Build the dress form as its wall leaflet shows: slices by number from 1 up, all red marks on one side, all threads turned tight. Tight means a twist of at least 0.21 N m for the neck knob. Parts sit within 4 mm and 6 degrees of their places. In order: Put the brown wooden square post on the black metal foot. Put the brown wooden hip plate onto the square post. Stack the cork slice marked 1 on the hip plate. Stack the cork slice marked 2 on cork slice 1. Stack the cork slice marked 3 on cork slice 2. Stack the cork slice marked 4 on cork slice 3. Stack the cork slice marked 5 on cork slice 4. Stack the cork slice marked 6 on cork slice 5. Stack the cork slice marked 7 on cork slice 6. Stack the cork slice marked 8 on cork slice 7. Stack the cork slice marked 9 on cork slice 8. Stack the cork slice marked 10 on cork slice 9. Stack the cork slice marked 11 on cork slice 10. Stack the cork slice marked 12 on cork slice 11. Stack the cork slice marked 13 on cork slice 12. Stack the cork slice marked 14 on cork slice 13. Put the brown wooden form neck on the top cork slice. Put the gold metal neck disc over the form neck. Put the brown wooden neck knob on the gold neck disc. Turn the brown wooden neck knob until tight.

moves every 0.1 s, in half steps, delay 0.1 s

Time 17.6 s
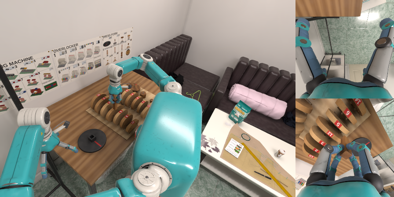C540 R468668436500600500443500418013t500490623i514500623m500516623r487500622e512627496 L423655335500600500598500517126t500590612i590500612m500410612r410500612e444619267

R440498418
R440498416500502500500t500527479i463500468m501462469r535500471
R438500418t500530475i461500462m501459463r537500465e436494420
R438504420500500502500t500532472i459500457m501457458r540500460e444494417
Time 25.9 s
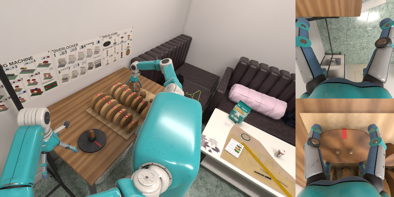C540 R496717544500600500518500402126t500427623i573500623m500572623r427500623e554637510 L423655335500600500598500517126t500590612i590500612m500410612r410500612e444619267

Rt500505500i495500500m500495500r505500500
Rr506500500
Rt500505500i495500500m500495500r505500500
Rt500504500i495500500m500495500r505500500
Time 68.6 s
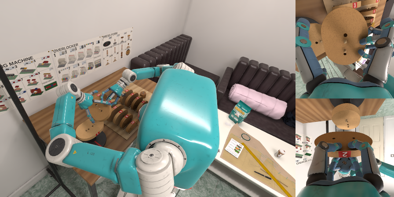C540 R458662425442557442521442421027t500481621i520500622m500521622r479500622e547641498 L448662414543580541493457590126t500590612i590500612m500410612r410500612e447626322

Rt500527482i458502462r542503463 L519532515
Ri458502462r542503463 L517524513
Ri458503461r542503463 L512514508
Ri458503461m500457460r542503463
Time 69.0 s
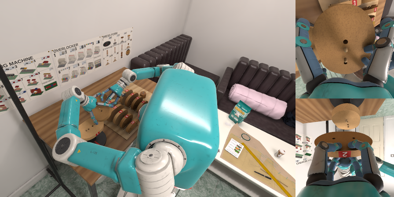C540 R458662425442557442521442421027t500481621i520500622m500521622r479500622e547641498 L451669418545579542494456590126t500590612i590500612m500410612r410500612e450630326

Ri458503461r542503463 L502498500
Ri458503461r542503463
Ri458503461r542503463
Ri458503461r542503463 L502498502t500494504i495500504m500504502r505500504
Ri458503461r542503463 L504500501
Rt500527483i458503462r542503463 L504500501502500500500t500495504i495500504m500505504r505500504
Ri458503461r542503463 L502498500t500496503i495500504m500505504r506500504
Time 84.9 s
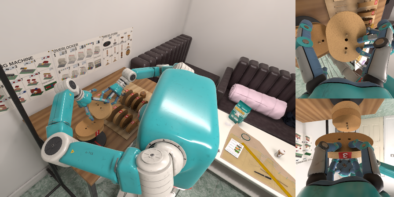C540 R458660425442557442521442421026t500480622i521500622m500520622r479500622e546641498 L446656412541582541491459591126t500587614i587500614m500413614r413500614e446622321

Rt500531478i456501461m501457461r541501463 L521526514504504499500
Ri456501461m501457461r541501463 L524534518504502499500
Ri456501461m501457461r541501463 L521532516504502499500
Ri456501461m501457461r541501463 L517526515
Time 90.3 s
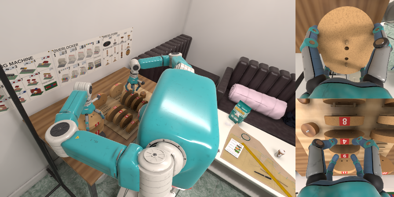C540 R495687495500600500402500482051t500467623i532500623m500532623r468500624e565621507 L439675400500600500598500521126t500579619i574500621m500428622r425500621e446616328

Lt499453506i448506502m495557499r569506496
Lt499453506i448507502m495557499r569506496
Lt499453506i448507502m495557499r569506496
R502500500 L502498498t499453506i449507502m495557499r569506496
R502518498 L500500498504500499500t499452506i449507502m495557499r569506496
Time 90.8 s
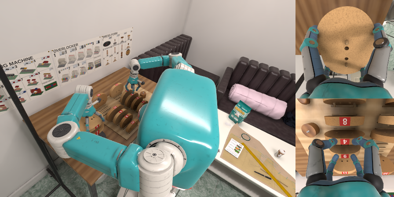C540 R495687495500600500402500482051t500467623i532500623m500532623r468500624e565621507 L439679401500600500598500520126t500579619i574500621m500428622r425500621e447618328

R502538498 L500504498506502499500t499452506i449507502m495556499r569506496
R502546498 L500506498t499452506i450507503m495556500r569507496
R502546498 L502508500t499452506i450507503m494556500r569507496
R502538500502500502500 L502508502t499452506i450507503m494556500r569507496
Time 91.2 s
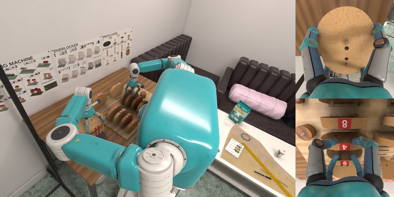C540 R495696495500600500402500482051t500467623i532500623m500532623r468500624e565625505 L438681400500600502598499519126t500579619i574500621m500428622r425500621e447619327

R502526500 L502508500t499452506i450508503m494556500r570507496
R502512500 L500508500t499452506i451508503m494556500r570507496
L500508500t499452506i451508503m494556500r570507496
L502508500t499452506i451508503m494556500r570507496
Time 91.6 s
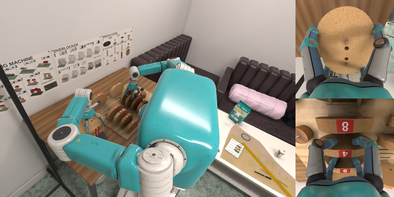C540 R495701495499600501402500482051t500467623i532500623m500532623r468500624e565629504 L438683401500600502598499519126t500579619i574500621m500428622r425500621e447620327

L502506498t499452506i452508503m494555500r570507496
Lt499452506i452508503m494555500r570507496
R502498500 Lt499452506i452508503m494555500r570507495
Lt499452506i452508504m494555501r570507496
Lt499451506i453508504m494555501r570508496
Rt500503501i496500500m500495500r505500500 Lt499462508i464503506m497542504r555503503
Rt500504501i495500500r506500500 L502498500t499488505i488502504m498514504r518502506
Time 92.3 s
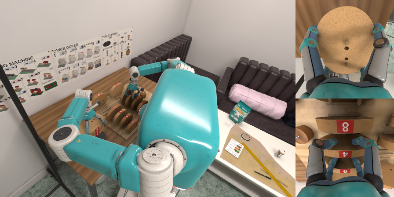C540 R495701495499600501402500482051t500468623i532500623m500532623r468500624e565629504 L439684400500600502598499519126t500579619i574500621m500428622r425500621e447621327

Rt500504500m500495500r506500500 L502496500t500501500i501500500m500499500r499500500
Rt500506500i495500500m500495500r506500500 Lt500502500i502500501m500499501r498500501
Rt500506500i495500500m500495500r506500500 Lt500502499i502500500m500498500r498500500
Rt500505500i495500500m500495500r506500500 Lt500502499i502500500m500498500r499500500
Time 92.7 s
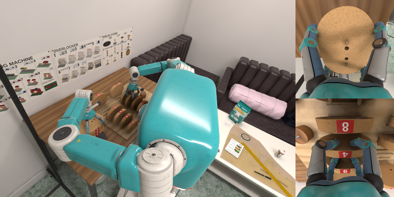C540 R495701495499600501402500482039t500474623i526500623m500526623r475500624e565629504 L439684400500600502598499519126t500583618i578500620m500424621r420500620e447621327

Rt500506500i495500500m500494500r506500500 Lt500506496i507500495m500491495r494500496
Rt500501500i499500500m500494500r501500499 Lt500506496i511500492m500488492r491500493
Rt500510495i487500494m500487494r515500493 Lt500503497i507500494m500491493r494500494
Rt500523487i469500481m500469480r533500479 Lt500499500i503500498m500497497r498500498
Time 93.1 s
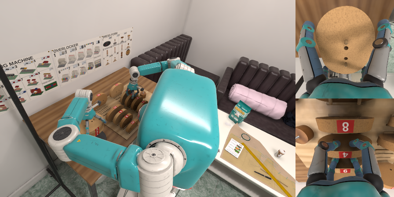C540 R495701495499600501402500482032t500476624i524500624m500522624r477500624e565629504 L439684400500600502598499519126t500588614i586500615m500415616r414500615e447621327

Rt500533476i457500464m500458463r543500462 Li499500500
Rt500533476i457500463m500458462r543500461 Lm500501501
L500494500t500495503i496500503m500502502r503500502
L500478500t500495503i496500503m500504503r505500503
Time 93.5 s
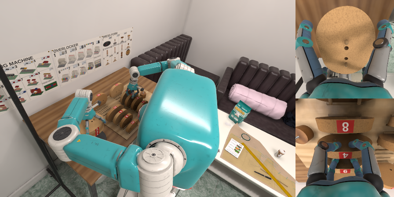C540 R495701495499600501402500482027t500480622i522500622m500520623r480500623e565629504 L439684400500600502598499519126t500587615i586500615m500414614r413500614e447621327

R502494500i457500462 L502456500i496500503m500505503r505500503
R502476500 L502432500500496500500t500494503i492500504m500510505r509500505e491474496
R500452500 L502416502502492498500t500499501i499500501m500502501r501500501
R500426500 L505428505501482492500t500496502i492500504m500507503r507500503
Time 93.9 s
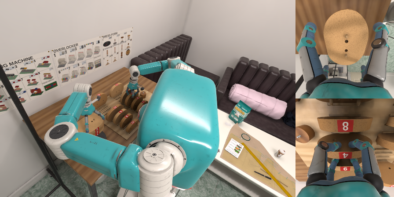C540 R495698495499600501402499482027t500480622i522500622m500520623r480500623e565628505 L439673401501600503598499521126t500580619i580500619m500421619r420500619e446617327

R500406498500498500500 L506450509499474486500t500502499i502500499m500497499r498500499
R496400491499492504500 L508470509501470484500
R490404481498486511500 L506478509501468484500
R487424472497480517500 L506482509501466484500
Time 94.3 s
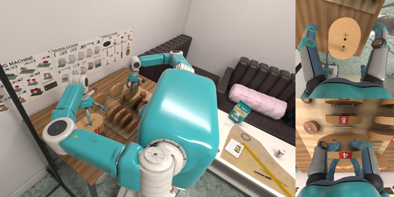C540 R494679493497600500403497478027t500480622i522500622m500520623r480500623e566618507 L440664402510599505591489540126t500581618i580500619m500419618r420500618e445613328

R483446464498474523500 L508484509501466484500
R483458461498472525500 L508484509501468484500
R483458461498470525500 L508484509501468484500
R483458462496470523500 L505484507501468484500
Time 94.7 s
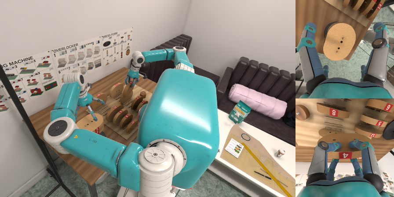C540 R490667485480598497411481459027t500480622i522500622m500520623r480500623e569611508 L441660405521597509576477561126t500582618i581500618m500419618r419500618e446613329

R483460462496470523500 L505484507501468484500
R481462461498472525500 L508484509501468484500
R480464457498472525500e506506499 L508484509501468486500
R477466453496470525500 L505484507501468486500
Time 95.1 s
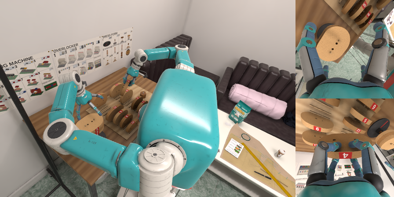C540 R485659476465593489427466441027t500480622i522500622m500520623r480500623e572608508 L443657407531594516555469577126t500582618i581500618m500419618r419500618e446614328

R476472449496470525500 L505484507501468484500
R474478446498470525500 L508484509501468484500
R471484440498470523500 L508484509501468484500
R468492437496472523500 L507484507501468484500
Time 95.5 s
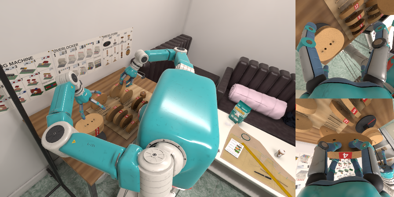C540 R479654465453585478450453427027t500480622i522500622m500520623r480500623e570612508 L444654409537590525530463588126t500582618i581500618m500419618r419500618e445615326

R465496431496472525500t500531478m500458461 L507484507501468486500
R465500429498470525500 L507484507501470486500
R464502427498470525500 L508484509501472486500
R463502430496472525500 L505486507502478487500
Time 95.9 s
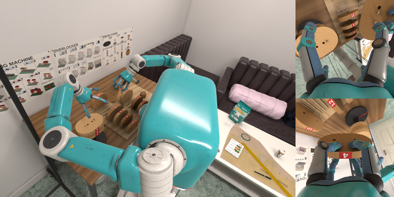C540 R471654449445575464477445420027t500480622i522500622m500520622r480500622e562623506 L446651411540585535504460592126t500582618i581500618m500419618r419500618e445617323

R463502430496472525500 L505488505502482491500
R465502429498472523500 L504492501501488496500
R467502431498472523500 L502496500500496498500
R468502439498474521500 L502498500
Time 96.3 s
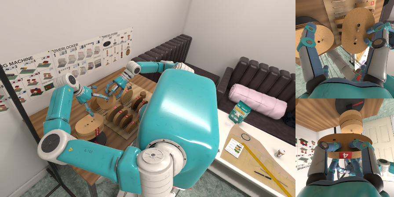C540 R462655433442564450505442419027t500480622i522500622m500520622r480500622e552635502 L446649412540582541491459591126t500582618i581500618m500419618r419500618e444618321

R474502450499480516500
R486500470500488510500
hold
hold
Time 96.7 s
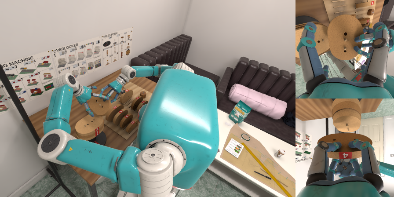C540 R457656424443558442522443421027t500480622i522500622m500520622r480500622e544641497 L446649412540582541491460591126t500582618i581500618m500419618r419500618e444618321

hold
R502496500 L509512506504502499500
L519528513506502497500e512530508
L523536516504502497500
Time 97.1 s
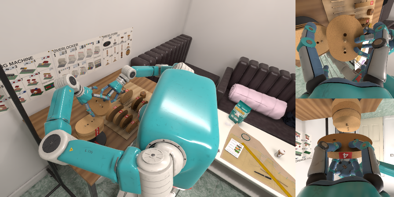C540 R457655424443558442522442421027t500480622i522500622m500520622r480500622e544641497 L448652413541581542491458590126t500582618i581500618m500419618r419500618e445619321

L521534516
L517528515502500500500
L512520512
L509510506
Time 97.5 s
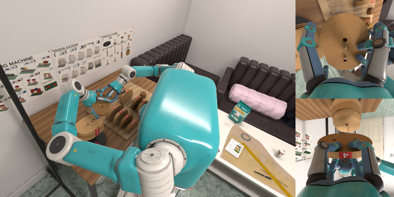C540 R457656424443558442522442421027t500480622i522500622m500520622r480500622e544640497 L451659417542580543491457590126t500582618i581500618m500419618r419500618e447625324

hold
hold
hold
Lt500494504i496500503m500506504r504500503
L500498500
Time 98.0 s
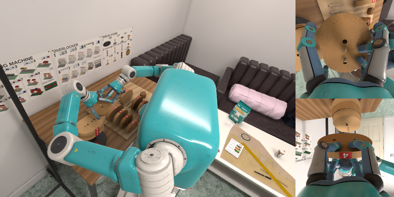C540 R457655424443558442522442421027t500480622i522500622m500520622r480500622e544640497 L452660418542580543491457590126t500581618i581500618m500419618r419500618e448626324

Lt500495503i495500503m500506503r504500503
L502498500t500496502i494500503m500508503r506500503
Li494500503r506500503
Li495500502m500504501r506500502
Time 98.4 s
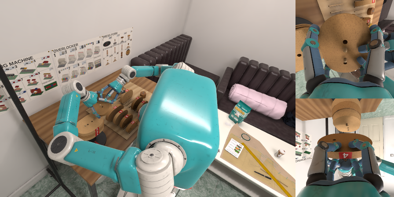C540 R457655424443558442522442421027t500480622i522500622m500520622r480500622e544640497 L452660418542580543491457590126t500575622i575500622m500427622r425500622e448626324

Rt500530479m501458460 Lt500503498i501500500m500498499r505500501
Lt500487504i477500506m500525506r522500506
Lt500469506i451500505m500551503r548500504
Lt500455503i431500495m500569492r568500494
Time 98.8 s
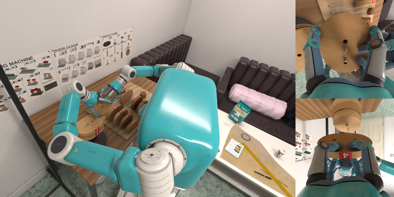C540 R457656424443558442521443421027t500480622i522500622m500520622r480500622e544640497 L452660417542580543491457590126t500573622i571500623m500430624r429500623e448626324

Rt500524486i464500474m501464473r536500474 Lt500455503i435500494r568500493
Rt500509496i485500494m500486493r514500494 Li437500494r568500493
R504496499t500499500i501500500m500501500r499500500 Lm499565491r567500494
R504494501t500498500i502500500m500502500r498500500 Lm499565491
R507492505t500498500i503500500m500503500r497500500 Li438501494m499564491r567501494
R520482519500502500500t500497500i504500500m500503500r497500500 Li438501495m499564492r568501494
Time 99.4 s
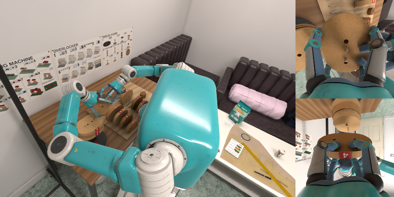C540 R458655425443558442521442421032t500477622i524500623m500522623r478500623e545640498 L452660418542580543491456590126t500573622i568500624m500433624r430500623e448626324

R532474533500504498500t500492500i509500500m500510500r490500500 Li438501495m498564492r568501494
R540488541500512490500t500491500i507500500m500511499r489500499e548476520 Li438501495m498564492r568501494
R541508547501522482500t500495501m500508500r492500500 L502496498500502500500i438502495m498564492r568502494
R537520548502526477500m500503500r498500500 L499496494499508504500i438502495m497564492r568502494
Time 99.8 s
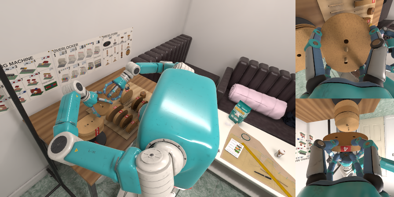C540 R462652430442559444518442421044t500471623i530500623m500528623r472500623e552635501 L452660418542580543491457590126t500573622i568500624m500433624r430500623e448626324

R534526542502528477500m500500501 L495498493500516510500i439502495m497564492r568502494
R532528541502530477500m500499500 L492500489498524513500t499455503i439502495m497564492r568502494
R529528535504528475500i500500501 L492498487499530514500t499455503i439503495m497564492r568502494
R524528528504528475500 L492498487499532516500t499455503i439503495m496564492r568503494
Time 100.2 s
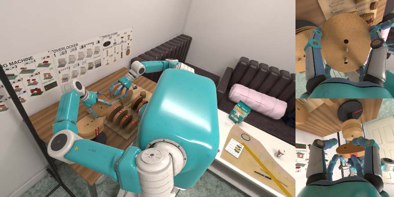C540 R471658441443570458488442419052t500468623i532500623m500533623r467500623e561631504 L451661416542583537504457590126t500573622i568500624m500433624r430500623e448624326

R520530521502528475500 L491500485497532519500t499454503i439503495m496564492r568503493
R514530512502528475500 L491500485497532519500t499454503i439503495m496564492r568503493
R509528502504528477500 L491500485499532516500t499454503i439503495m496563492r568503493
R506528499504528477500 L491498485499532516500t499454503i439503495m495563492r569503493
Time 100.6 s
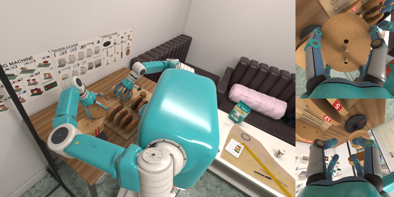C540 R476665447449581472460449424051t500468623i533500624m500532623r468500623e561631503 L448661413538589526532461586126t500573622i568500624m500433624r430500623e448620329

R506528497504528475500 L491498485497534517500t499454503i440504495m495563492r569503493
R504528497502528475500 L492498487497534517500t499454503i440504495m495563492r569503493
R504526497502528477500 L492500487499532516500t499454503i440504495m495563492r569504493
R504528497504528477500 L491500485499532518500t499454503i440504496m495563493r569504493
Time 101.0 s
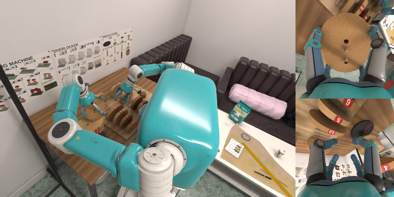C540 R477672447458589482439458433051t500468623i532500624m500532623r468500623e553637501 L446662410533593517554467577126t500573622i568500624m500433624r430500623e448616331

R504526497504528477500 L491498485497532519500t499454503i441504496m495562493r569504493
R504526497502530475500 L491498485497532517500t499454503i441504496m495562493r569504493
R504528497502528475500 L494500487499532516500t499454503i441504496m494562493r569504493
R504528497504528475500 L493498485499532518500t499454503i441504496m494562493r569504493
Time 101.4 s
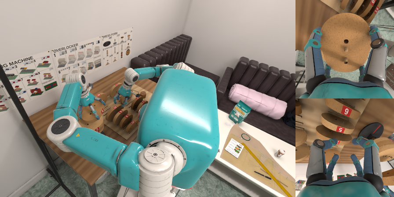C540 R477679447474596493417473451051t500468623i532500624m500532623r468500623e545641497 L443662406522597507578478559126t500573622i568500624m500433624r430500623e447613331

R504528497504528477500 L493498485499532516500t499454502i442505496m494562492r569504492
R504526499502526479500 L491500485499532516500t499454503i442505497m494561493r569504493
R504524499502524479500 L491504485497530517500t499454503i442505497m494561493r569504493
R504520497501520484500 L494514487497528517500t499454503i442505497m494561493r570504493
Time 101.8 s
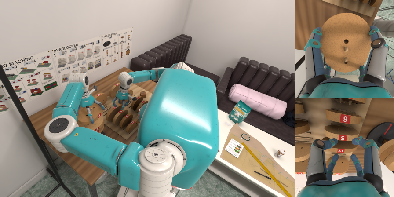C540 R478685447488599498406488467051t500468623i532500624m500532623r468500623e539646493 L441663403512599503591488540126t500573622i568500624m500433624r430500623e446611329

R502516498502516487500 L494524489498524513500t499453502i443505496m494561493r570505492
R502508500501510492500e489500498 L496534491499516508500t499453503i443505497m493561493r570505492
R502500500 L499540494501508504500t499453503i443505497m493561493r570505492
L502526498500504502500t499453502i444505497m493560493r570505492
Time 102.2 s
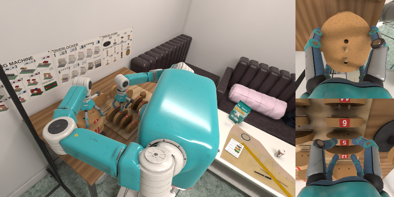C540 R479690447500600500402500482051t500468623i532500624m500532623r468500623e535647490 L439669400500600500598500521126t500573622i568500624m500433624r430500623e445613328

Lt499453502i444505497m493560493r570505492
L504496499500500500500t499453502i444506497m493560493r570505492
L502496500t499453503i444506498m493560494r570505492
R502502500 L500498500t499453503i445506498m493560494r570505492
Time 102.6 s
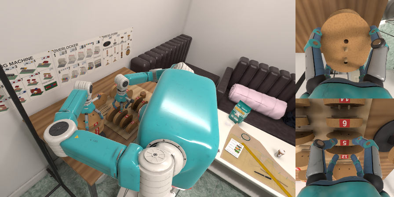C540 R479690447500600499402500482051t500468623i532500624m500532623r468500623e535647491 L439672400500600500598500519126t500573622i568500624m500433624r430500623e446614327

R500520502502500502500 L500502502502498500500t499453503i445506498m492560494r570505492
R498538502 L502508502t499453503i445506498m492559494r570505492
R500546500 L502510500502500500500t499453503i446506498m492559494r570505492
R502546500 L502510500t499453503i446506498m492559494r570506492
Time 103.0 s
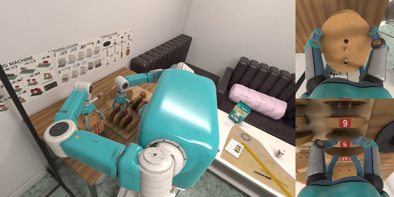C540 R478695447500600501402500482051t500468623i532500624m500532623r468500623e536649490 L439674400500600501598500520126t500573622i568500624m500433624r430500623e446615327

R500536500 L502508500t499453502i446506498m492559494r570506491
R502526500 L502508500t499453502i446506498m492559494r570506491
R502514500 L500508500t499453502i447507498m491558494r571506491
L500508500t499453502i447507498m491558494r571506491
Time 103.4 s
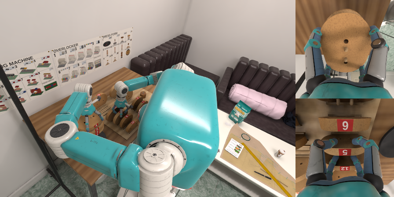C540 R478703447500600500402500482051t500468623i532500624m500532623r468500623e538651488 L439676400500600501598500519126t500573622i568500624m500433624r430500623e446617327

L502506500t499453502i447507498m491558494r571506491
L502504500t499453503i447507499m491558495r571506492
L502502500t498453503i448507499m491558495r571506492
Lt498452503i448507499m491558495r571506492
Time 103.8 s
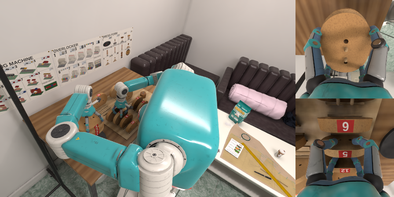C540 R478704447500600500402500482051t500468623i532500624m500532623r468500623e538652488 L439678401500600501598500519126t500573622i568500624m500433624r430500623e446618328

Lt498452502i448507499m491557495r571506491
Lt498452502i448507499m491557495r571506491
Rt500505499i495500499m500496500r504500500 Lt499464505i460505502m497545500r555505499
Rt500506499i494500499 L502498500t499488503i487502503m497515503r519502504
Rt500505500i494500500m500496500r504500500 L502496500t500501500i501500500m500499500r499500500
Rt500504500i495500500m500496500r504500500 Lt500502500i501500500m500499500r498500500
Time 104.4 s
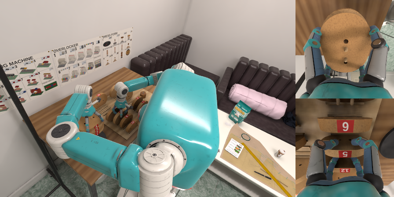C540 R478704447500600500402500482045t500472623i529500623m500530623r470500623e538652488 L439678401500600501598499519126t500573622i569500624m500432624r429500623e447618328

Rt500504500i496500500m500496500r504500500 Lt500503500i502500500m500498500r498500500
Rt500505500i495500500m500496500r504500500 Lt500503499i503500499m500497499r498500499
Rt500504500i495500500m500496500r504500500 Lt500506496i509500495m500490496r493500496
Rt500505500i495500500m500495500r504500500 Lt500504497i509500495m500490495r492500495
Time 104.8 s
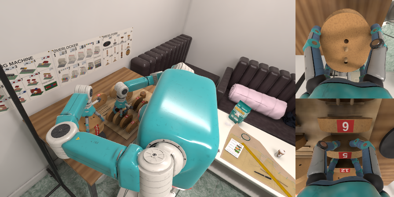C540 R478704447500600500402500482037t500476623i524500623m500526623r474500623e538652488 L439678401500600501598500519126t500578621i573500623m500429623r425500622e446618328

Rt500501500i498500500m500499500r501500500 Li506500497m500493497r496500498
Rt500515492i478500488m500478489r522500489 Lt500499500i502500499
Rt500527482i463500472m500462473r538500473
Rt500533475i458500461m500456462r544500462
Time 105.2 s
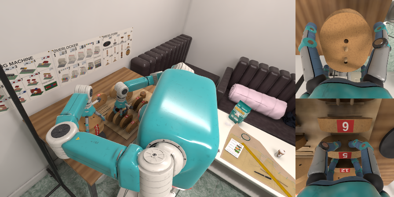C540 R478704447500600500402500482030t500480623i520500623m500523623r477500623e538652488 L439678401500600501598500519126t500582618i581500619m500419619r419500618e446618328

Ri459500462m500458463r542500464 L502494498t500494504i495500503m500506503r506500503
Rt500530477 L502476498t500491505i486500506m500517507r514500506
R502492498t500529478m500458464 L500452500t500497502i496500502m500505502r504500502e496484499
R502474500 L500428502500496498500t500493503i487500505m500515505r513500505
